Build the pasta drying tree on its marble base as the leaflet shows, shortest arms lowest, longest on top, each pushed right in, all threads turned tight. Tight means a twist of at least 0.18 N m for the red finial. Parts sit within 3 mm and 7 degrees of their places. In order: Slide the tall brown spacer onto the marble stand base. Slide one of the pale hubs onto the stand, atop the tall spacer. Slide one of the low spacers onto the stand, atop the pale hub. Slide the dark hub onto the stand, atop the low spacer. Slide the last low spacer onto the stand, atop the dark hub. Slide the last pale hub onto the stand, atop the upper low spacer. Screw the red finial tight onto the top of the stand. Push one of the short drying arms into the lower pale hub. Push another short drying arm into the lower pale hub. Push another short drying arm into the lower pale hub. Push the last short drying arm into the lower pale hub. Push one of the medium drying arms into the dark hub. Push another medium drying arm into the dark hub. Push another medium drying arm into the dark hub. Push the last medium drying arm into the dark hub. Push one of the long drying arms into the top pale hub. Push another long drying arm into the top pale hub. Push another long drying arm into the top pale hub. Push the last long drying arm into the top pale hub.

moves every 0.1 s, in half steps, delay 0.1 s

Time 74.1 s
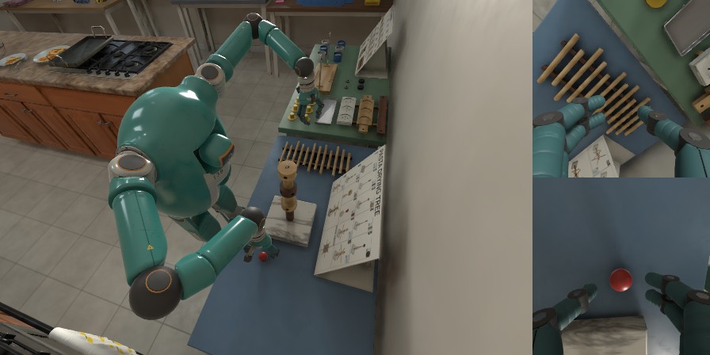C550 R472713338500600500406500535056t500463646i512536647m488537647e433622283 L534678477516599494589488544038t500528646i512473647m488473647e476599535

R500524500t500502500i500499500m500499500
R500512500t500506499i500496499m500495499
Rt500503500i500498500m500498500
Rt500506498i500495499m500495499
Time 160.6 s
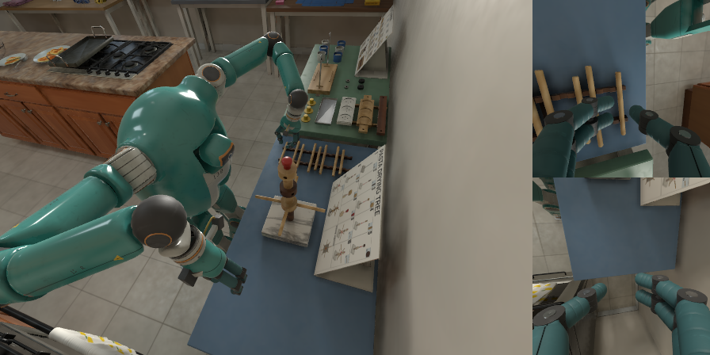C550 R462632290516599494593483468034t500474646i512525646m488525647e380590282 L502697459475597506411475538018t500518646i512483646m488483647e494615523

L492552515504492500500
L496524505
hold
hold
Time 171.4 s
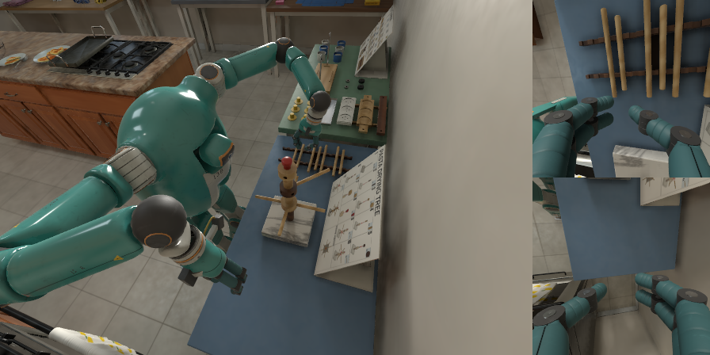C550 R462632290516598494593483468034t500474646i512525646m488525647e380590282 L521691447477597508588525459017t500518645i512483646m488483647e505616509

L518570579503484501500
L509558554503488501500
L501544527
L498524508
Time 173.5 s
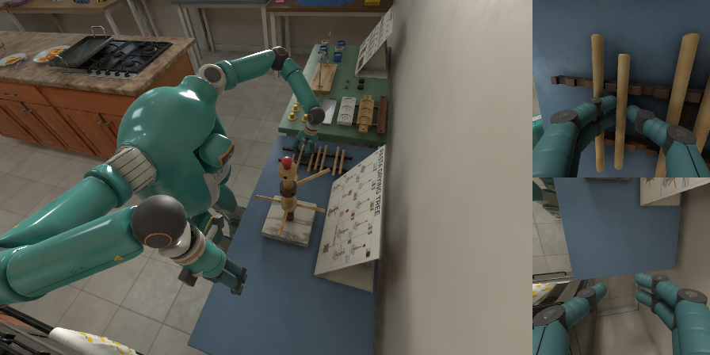C550 R462632290516598494593483468034t500474646i512525646m488525647e381590282 L521720465476597508592525470009t500514646i512488647m488488647e500627516

Lt500495498i500504498m500503498
Lt500491496i500507497m500506497
Lt500489495i500509496m500508496
Lm500508497
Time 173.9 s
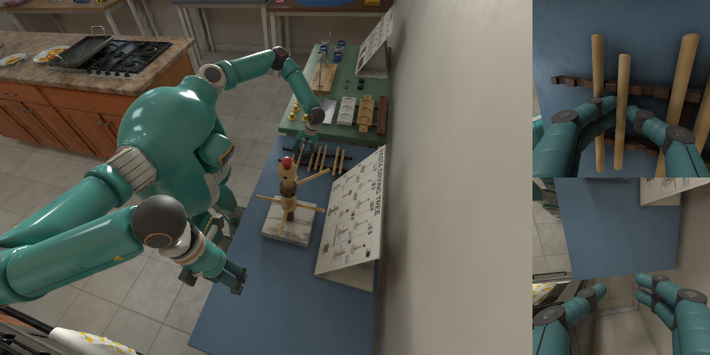C550 R462632290516598494593483468034t500474646i512525646m488525647e381590282 L521720465476597508592525470008t500513645i512488647m488488646e500627516

Lm500508497
hold
hold
L503478496498504501500
L505452488496508502500
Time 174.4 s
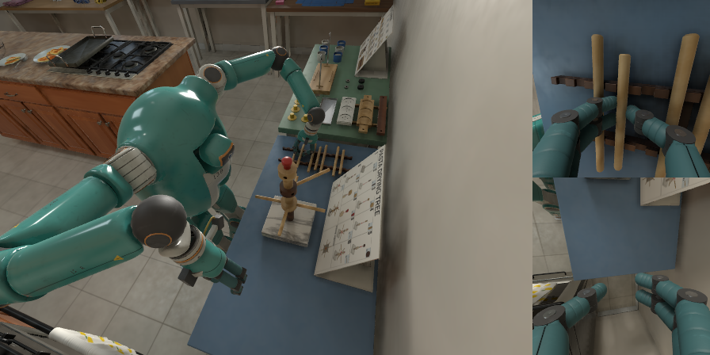C550 R462632290516598494593483468034t500474646i512525646m488525647e381590282 L521720465476597508592525470007t500513645i512489647m488488646e500627516

L507428467490526503500e507464492
L506414444484544504500
L508406427477556503500
L506408422475562504500
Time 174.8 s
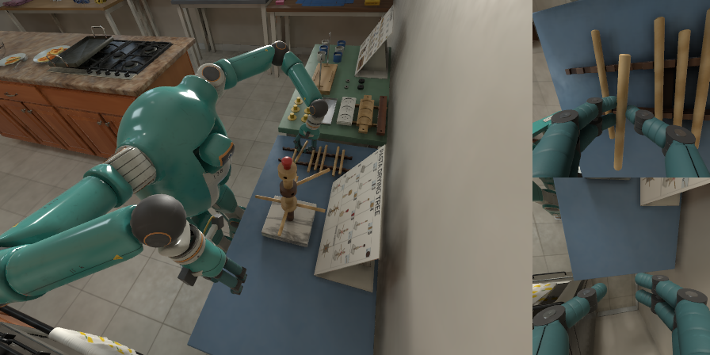C550 R462631290517598494593483468034t500474646i512525646m488525647e380589282 L522705458475597506584524452007t500513645i512489647m488488646e501620515

L509408420476564502500
L510410417475564500500
L510414417475564500500
L513416415476564497500
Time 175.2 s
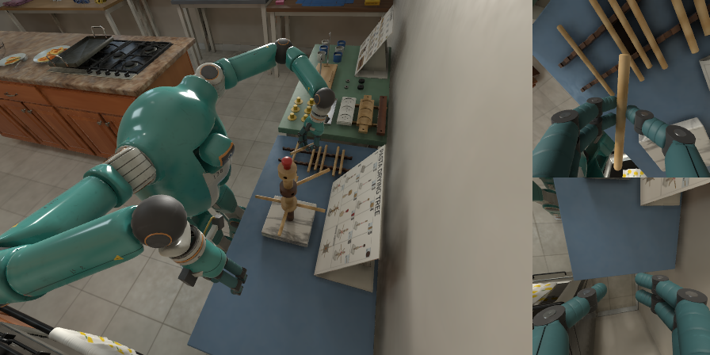C550 R462632290516599494593483468034t500474646i512525646m488525647e380589282 L524685440475597499552513415007t500513645i512489647m488488646e505616508

L516420412477564492500
L519424408479564486500
L523434404482562483500
L528442396486562478500
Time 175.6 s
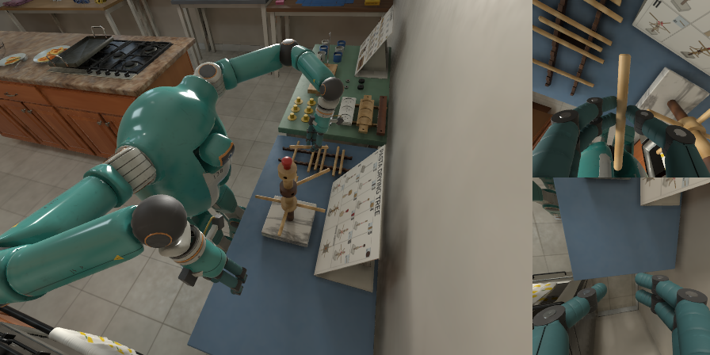C550 R462632290516598494593483468034t500474646i512525646m488525647e380589282 L528666418480598494500494400007t500513645i512489647m488488646e512611490

L528460387489558476500e519478401
L524478380491554475500
L510494376494550481500
L496500375496548488500
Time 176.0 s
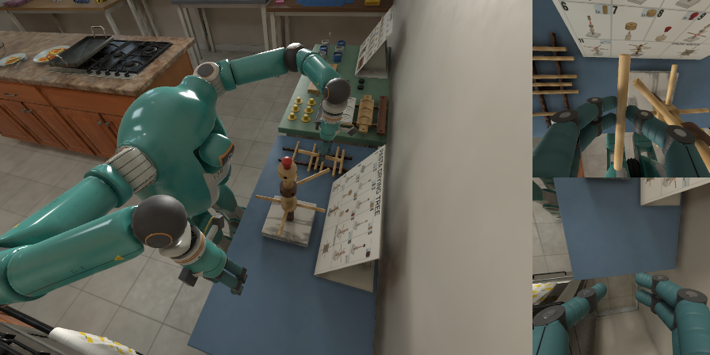C550 R462632290516599494593483468034t500474646i512525646m488525647e381590282 L533659394493600493457491410007t500513645i512489647m488488646e515608467

L482506374495546498500
L471508375493544504500
L465508380491542509500
L458510384489542513500
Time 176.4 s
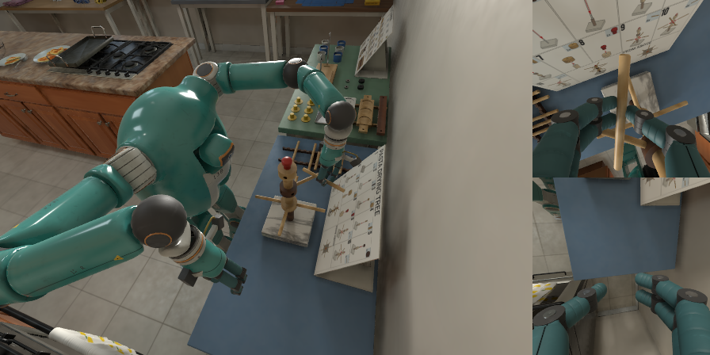C550 R462632290516599494593483468034t500474646i512525646m488525647e381590282 L529659370492599492432489427007t500513645i512489647m488488646e513610447

L455514392489540513500
L455520404489536513500
L462526443490524507500
L473530483495510503500
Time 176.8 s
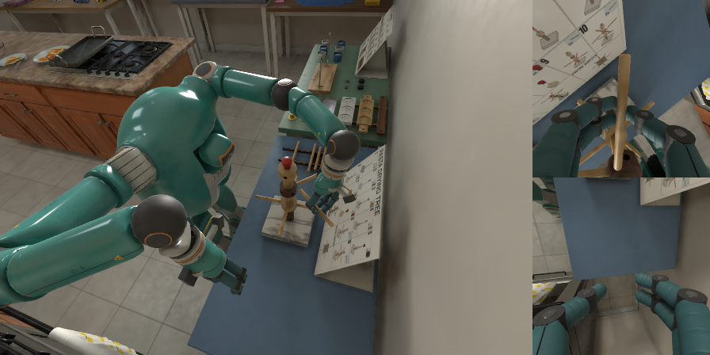C550 R462632290516598494593483468034t500474646i512525646m488525647e381590282 L519662347479597490416476452007t500513645i512489647m488488646e501613421

L488522502
L497508504498500501500
hold
hold
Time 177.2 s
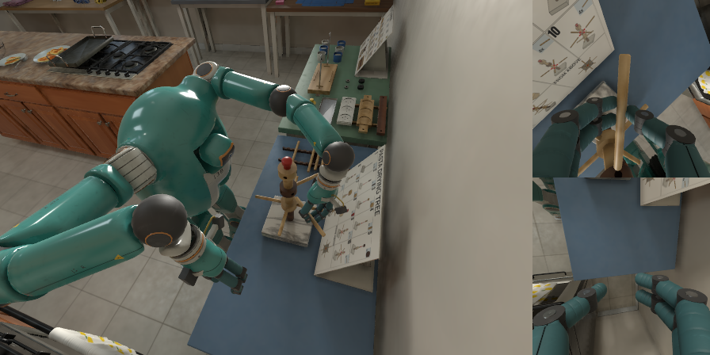C550 R463632290516598494593483468034t500474646i512525646m488525647e381590282 L515667345477597488414474457007t500513645i512489647m488488646e501615421

L494502506503500501500
L491504514
L491504514
L495502512501500502500
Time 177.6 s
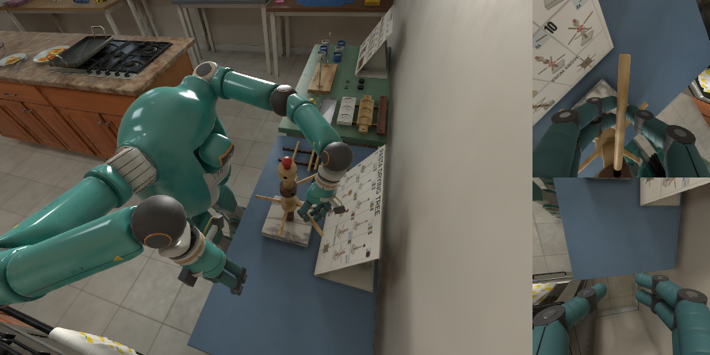C550 R462632290516598494593483468034t500474646i512525646m488525647e381590282 L514667346476597490414474456007t500513645i512489647m488488646e502616422

L495500507
hold
hold
hold
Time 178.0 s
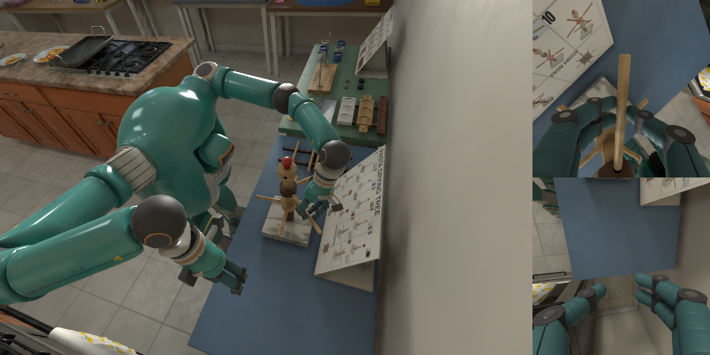C550 R462632290516598494593483468034t500474646i512525646m488525647e381590282 L513667347476596490414474456007t500513645i512489647m488488646e503616425

hold
L499500503
L498500505
L498500505
L498500505
L497500504
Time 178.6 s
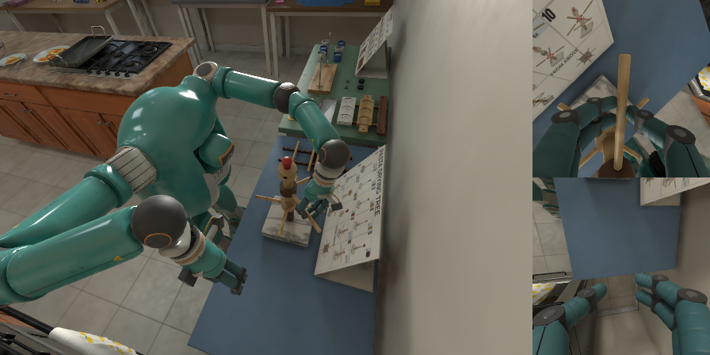C550 R462632290516598494593483468034t500474646i512525646m488525647e381590282 L513667348476596490414474456007t500513645i512489647m488488646e504616426

L496500505
L497500506
L498500508
L496500509503500501500
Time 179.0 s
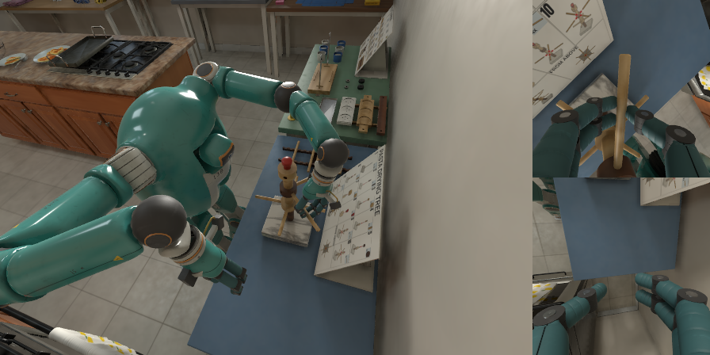C550 R462632290516598494593483468034t500474646i512525646m488525647e381590282 L512667349476596490414474456007t500513645i512489647m488488646e505617427

L494502510
L494500510
L496500509
L496500509
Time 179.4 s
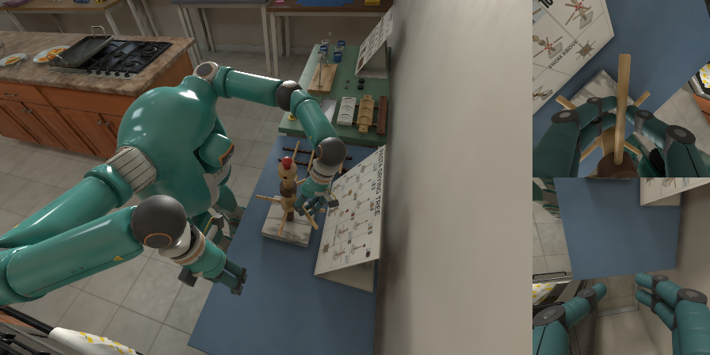C550 R462632290516598494593483468034t500474646i512525646m488525647e381590282 L511668351475597491414474456007t500513645i512489646m488488646e506617429

L497500506
hold
L500500500
hold
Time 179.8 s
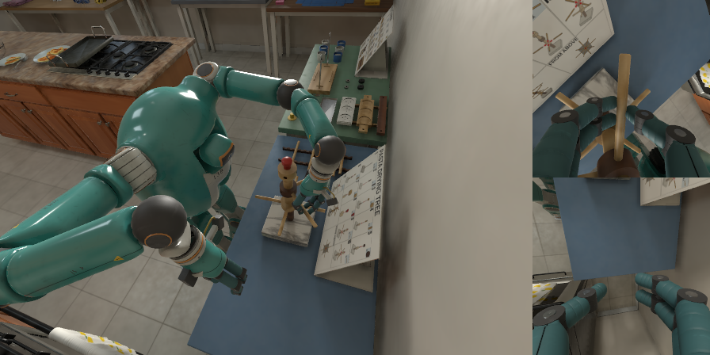C550 R462632290516599494593483468034t500474646i512525646m488525647e381590282 L511667352475596491414474456007t500513645i512489646m488488646e507617431

hold
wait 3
Lt500494498i500505499m500504499
L500498500t500499500i500501500m500501500
Lt500501500i500499500m500499500
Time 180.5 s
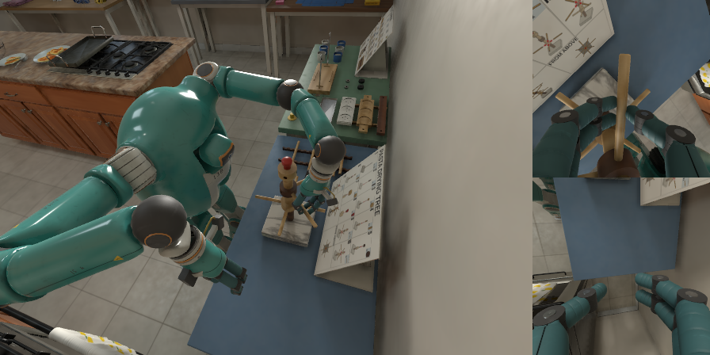C550 R462632290516598494593483468034t500474646i512525646m488525647e381590282 L511667352475596491414474456008t500513645i512488647m488488647e507617431

L500496500t500503500i500498500m500498500
L503488501t500503499i500496499m500496499
L506480503
L512470509500502500500t500502500i500497500m500498500
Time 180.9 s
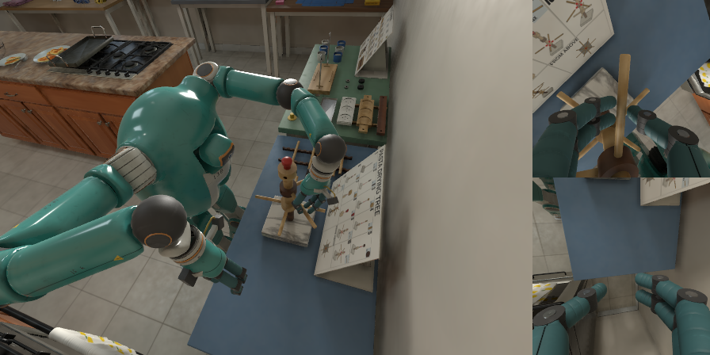C550 R462632290516598494593483468034t500474646i512525646m488525647e381590282 L511666352475596491414474456014t500516645i512485647m488485646e507616431

L519464522502504499500
L531468554504510498500
L543476584503518496500m500499500
L552484601503522496500
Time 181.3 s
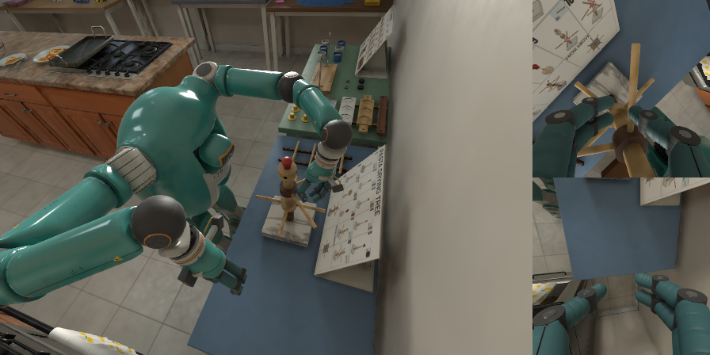C550 R462632290516598494593483468034t500474646i512525646m488525647e381590282 L517659361476597494411475461017t500517645i512483647m488484646e508613434

L555492607503524496500t500501500
L558502607503526496500
L561508605503528496500
L566522601501530497500
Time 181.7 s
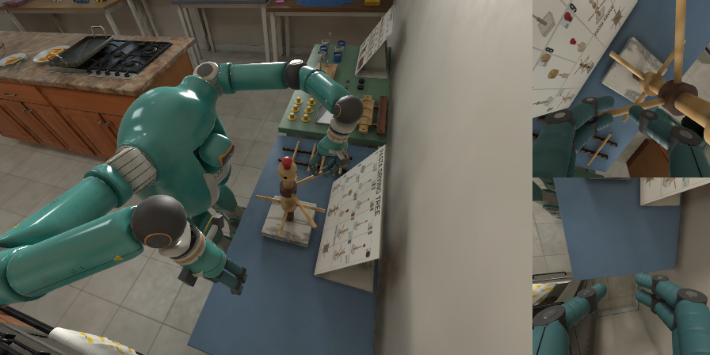C550 R462632290516598494593483468034t500474646i512525646m488525647e381590282 L531658386478598500404479480018t500518645i512483647m488483646e515612456

L566534596502530499500
L566546592501530497500
L564554588499528498500
L560564586499526498500
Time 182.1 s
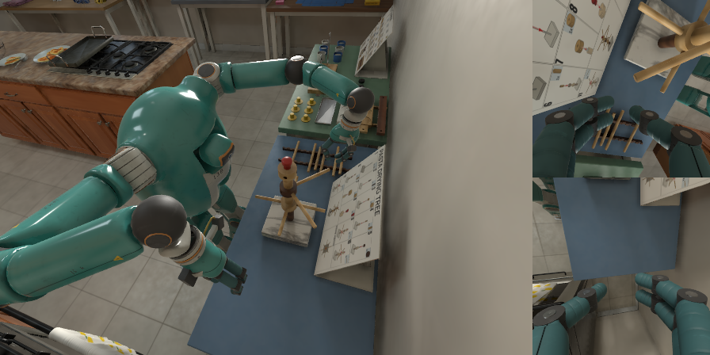C550 R462632290516598494593483468034t500474646i512525646m488525647e381590282 L545667407479598504402479501018t500518645i512483647m488483646e516616468

L556572583498524496500
L553576581496520497500
L549578578497518499500
L546582577499518498500
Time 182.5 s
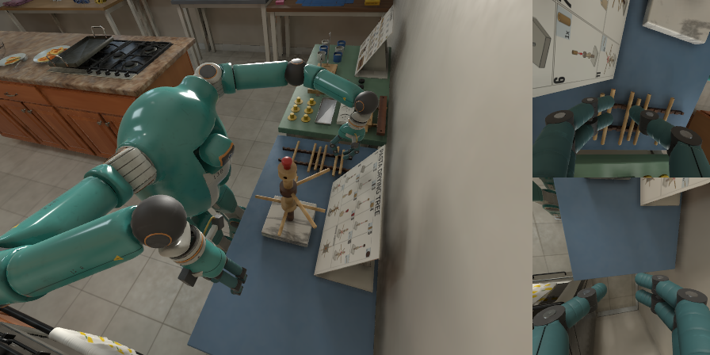C550 R462632290516598494593483468034t500474646i512525646m488525647e381590282 L555681422481598505403480516018t500518645i512483647m488483646e516622474

L545584576498516496500
L541584571498514496500
L533578562498512496500
L519564540499508498500
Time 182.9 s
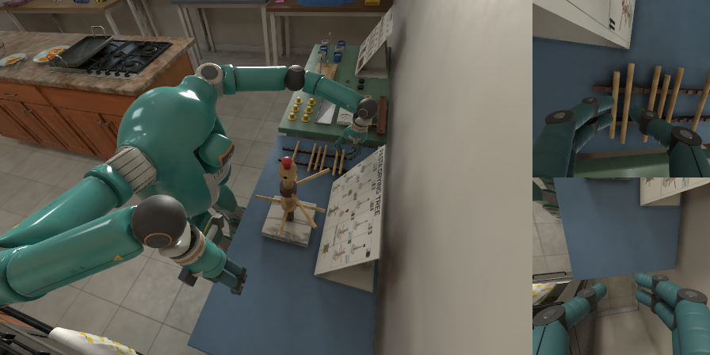C550 R462632290516598494593483468034t500474646i512525646m488525647e381590282 L565699438482598506405482527018t500518645i512483647m488483646e514630478

L508548519499504498500
L501526506
hold
L500500500
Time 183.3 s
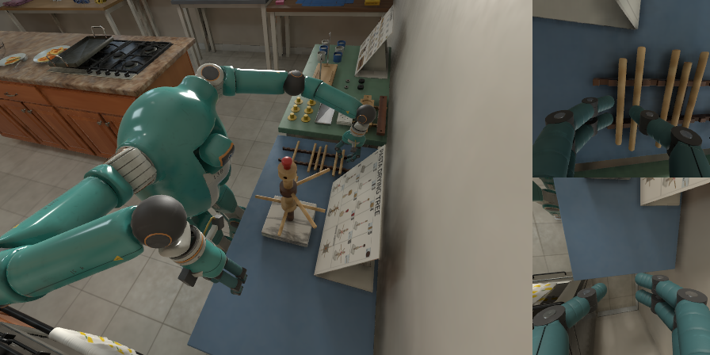C550 R462632290516598494593483468034t500474646i512525646m488525647e381590282 L566708442483598506406482530018t500518645i512483647m488483646e514635478

hold
L500504500t500498500i500501500m500502500
L497518504t500497499i500503499
L497536506t500498500i500501500
L494542506t500496499i500504499m500503499
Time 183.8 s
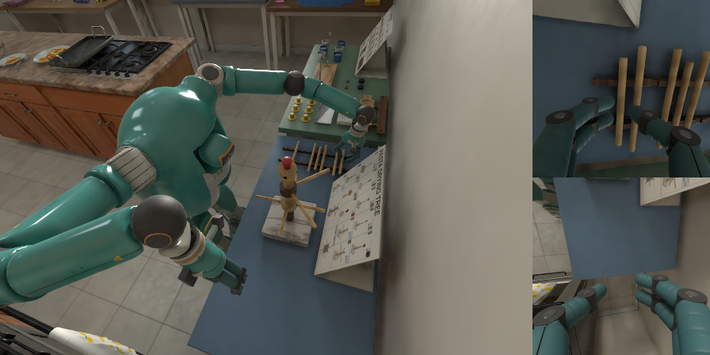C550 R462632290516598494593483468034t500474646i512525646m488525647e381590282 L566709443484598506406483530016t500517645i512484647m488484646e513636479

L493540504t500501500i500499500m500499500
L495532503t500501501m500500501
L496522502i500499501
hold
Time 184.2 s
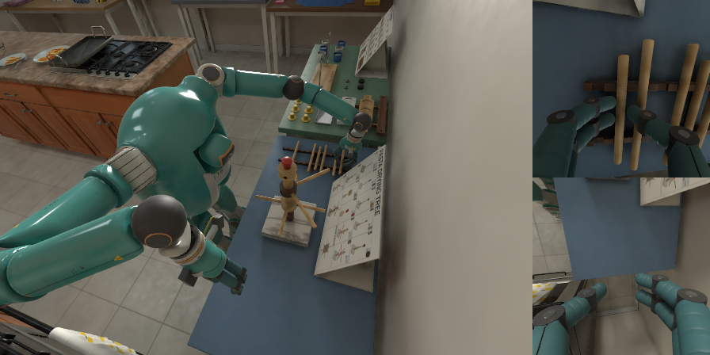C550 R462632290516599494593483468034t500474646i512525646m488525647e381590282 L565718444483598506406482530014t500516645i512485646m488485646e512640478

hold
L500502500
hold
Lt500502500
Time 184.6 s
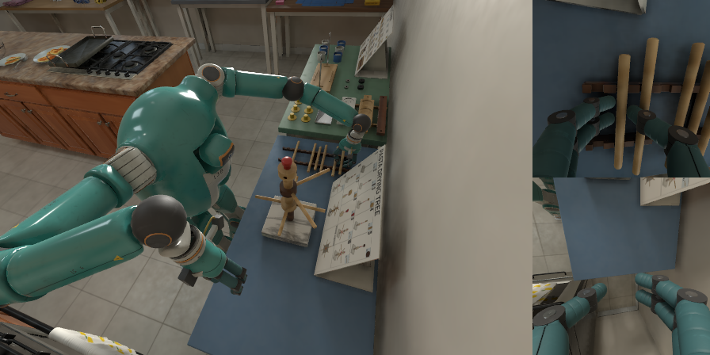C550 R462632290516598494593483468034t500474646i512525646m488525647e381590282 L565719444484598506406483530013t500515645i512485647m488485647e512640478

hold
Lt500497501i500505500m500505500
Lt500496501i500506500m500506500
Lt500495500i500506499m500506499
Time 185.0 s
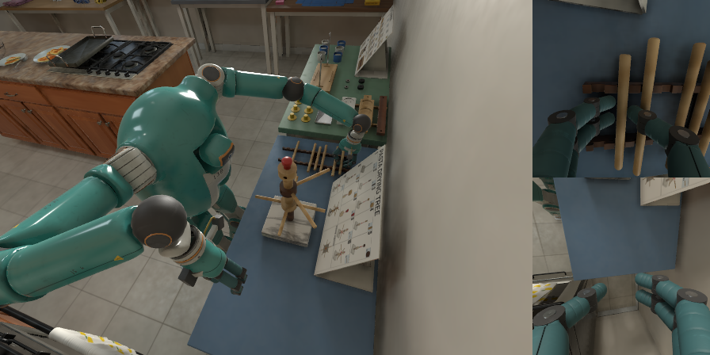C550 R462632290516599494593483468034t500474646i512525646m488525647e381590282 L565719444484598506406483530012t500515645i512486647m488486647e512641478

Lt500497499i500503499m500503499
Lt500493497i500505498m500505498
Lt500489495i500508497m500508497
Lt500488494i500509496m500509496
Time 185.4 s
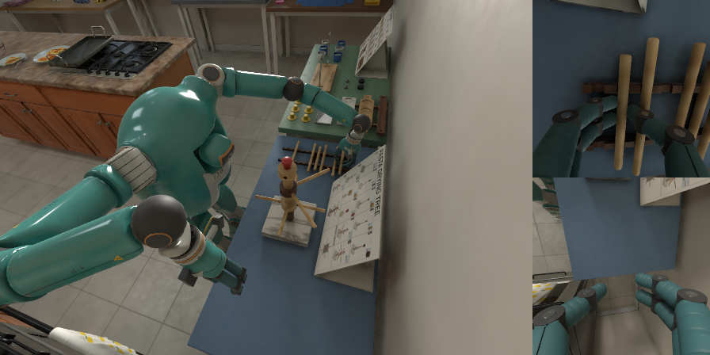C550 R462632290516598494593483468034t500474646i512525646m488525647e381590282 L565719444484598506406483530008t500514646i512488647m488488647e512641478

Lt500488495i500510496m500510496
hold
hold
L497480499498502501500
